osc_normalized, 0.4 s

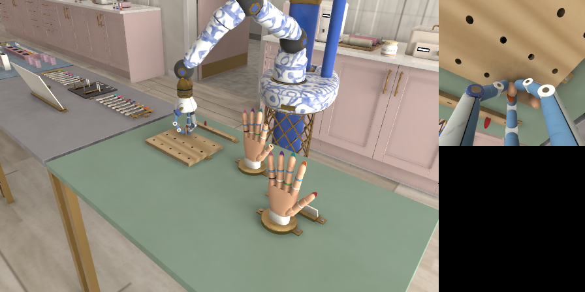R 412 -333 29, 0 0 -100, -37 -93 0, 12, tips 0 -14 145, 13 7 146, -12 7 146. Base. Camera 1477 210 622, -82 -31 -49, -36 93 2

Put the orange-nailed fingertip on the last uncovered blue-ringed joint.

[-0.002, 0.001, 0.029, 0.000, 0.000, 0.000, 1.00, 0.000, 0.000, 0.000, 0.000, 0.000, 0.000, 0.000, 0.000, 0.000, 0.000, 0.000, 0.000]
